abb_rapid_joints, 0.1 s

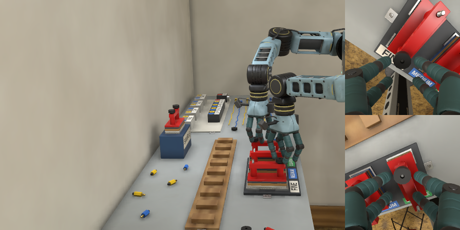R joints 99 -6 -107 77 -77 75 13, 417 107 104, 0 -1 -100, -39 -92 1, 33, tips 18 -24 131, 19 25 131, -19 25 131, -19 -24 131. L joints 43 86 -52 134 -98 86 -6, 340 309 103, 0 0 -100, 60 -80 0, 33, tips 19 24 131, 19 -25 131, -19 -24 131, -19 25 131. Torso joints 741. Base. Camera 393 1740 596, 19 -95 -24, -98 -18 -6
T_ROB_R: MoveAbsJ [98.6,-6.5,-107.3,76.9,-77.2,74.8,13.2], vmax, fine, tool0;
T_ROB_R: g_MoveTo 33.0;
T_ROB_R: Set_thumb [18.4,-24.5,130.7];
T_ROB_R: Set_index [18.6,24.7,131.2];
T_ROB_R: Set_middle [-18.6,24.5,130.9];
T_ROB_R: Set_ring [-18.6,-24.2,130.7];
T_ROB_L: MoveAbsJ [43.1,86.5,-51.8,133.8,-97.8,85.6,-6.3], vmax, fine, tool0;
T_ROB_L: g_MoveTo 32.8;
T_ROB_L: Set_thumb [18.6,24.5,131.0];
T_ROB_L: Set_index [18.6,-24.5,131.2];
T_ROB_L: Set_middle [-18.6,-24.0,131.1];
T_ROB_L: Set_ring [-18.6,24.6,130.9];
Set_torso [740.5];
Set_base [0.0,0.0,0.0];

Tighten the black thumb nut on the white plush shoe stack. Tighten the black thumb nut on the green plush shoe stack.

T_ROB_R: MoveAbsJ [97.6,-3.5,-105.9,80.2,-79.8,75.7,-21.2], vmax, fine, tool0;
T_ROB_R: g_MoveTo 33.2;
T_ROB_R: Set_thumb [18.4,-24.3,130.7];
T_ROB_R: Set_index [18.6,25.5,131.2];
T_ROB_R: Set_middle [-18.6,24.8,131.0];
T_ROB_R: Set_ring [-18.6,-23.9,130.8];
T_ROB_L: MoveAbsJ [43.2,82.8,-50.8,132.2,-99.0,88.3,29.2], vmax, fine, tool0;
T_ROB_L: Set_thumb [18.6,24.3,131.0];
T_ROB_L: Set_index [18.6,-24.3,131.1];
T_ROB_L: Set_middle [-18.6,-24.4,131.3];
T_ROB_L: Set_ring [-18.6,24.2,131.0];
Set_base [0.0,-0.2,0.0];
